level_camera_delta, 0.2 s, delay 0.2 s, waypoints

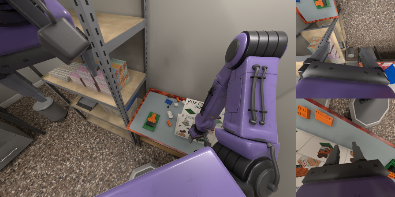R 293 664 193, 3 99 -15, -97 -1 -23, 41. L -168 136 159, -22 96 20, -69 -1 -73, 94. Base. Camera 756, 0 78 63, 100 0 0

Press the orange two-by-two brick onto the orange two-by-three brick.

R621508435490549499500 L500500500499500500500 B500500500
